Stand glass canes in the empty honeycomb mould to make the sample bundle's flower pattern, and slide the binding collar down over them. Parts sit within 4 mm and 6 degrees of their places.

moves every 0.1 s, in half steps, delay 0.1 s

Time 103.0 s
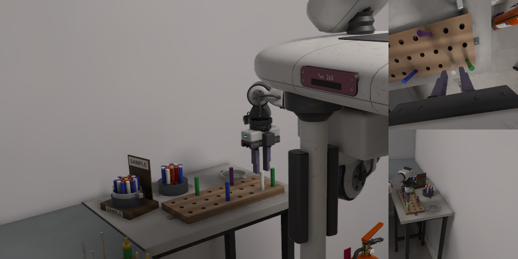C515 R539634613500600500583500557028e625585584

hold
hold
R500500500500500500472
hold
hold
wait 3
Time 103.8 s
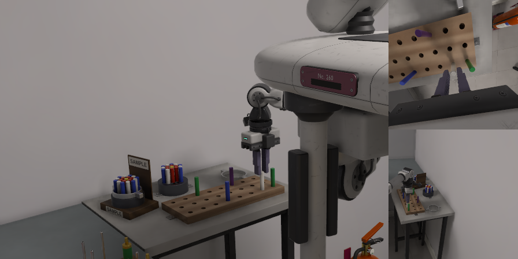C515 R539634613500600500583500556012e625585584

hold
hold
R500476500
R502434500
R482412505
R447420513
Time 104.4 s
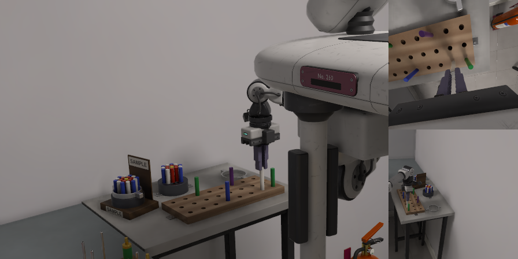C515 R540628613500600500583500556010e625583584

R413446523e414456541
R395466528
R389480528
R387488529
R385494529500500500500
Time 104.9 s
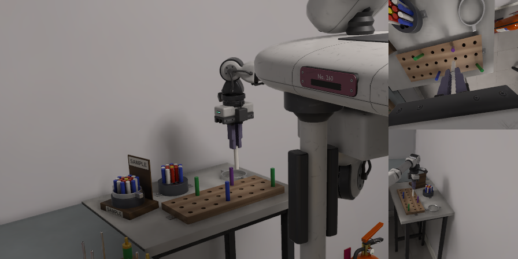C515 R518614618500600500582500557010e604573593

R385494529
R387498529502500500500
R388500531
R393504528
R407506525
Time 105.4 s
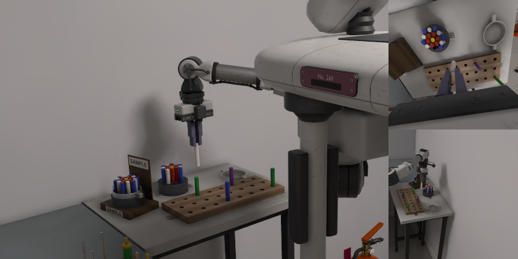C515 R488613625500600499582500557010e573572600

R435508518
hold
R494502504
hold
hold
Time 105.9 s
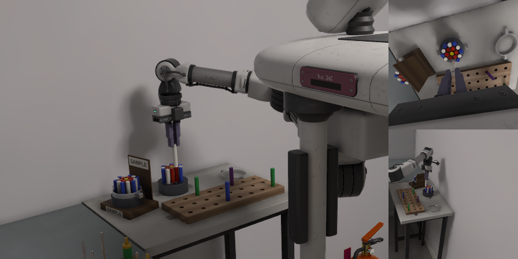C515 R474613629500600500582500557010e558574599

R500544500
R500580500
R500578502
R500550502
R500536500
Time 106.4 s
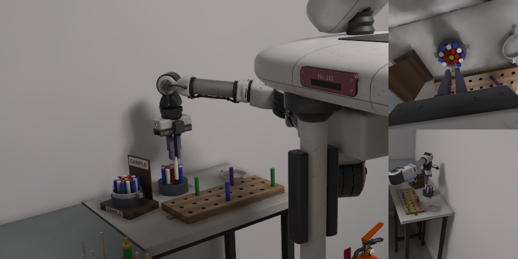C515 R474625629500600500582500557010e560579601

R500534500500500500518
R500524500
hold
hold
hold
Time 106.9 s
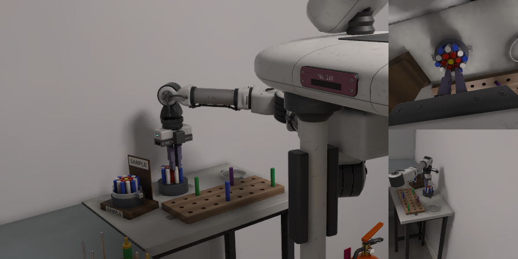C515 R474632629500600500582500557010e560582602

R500502500
hold
hold
hold
hold
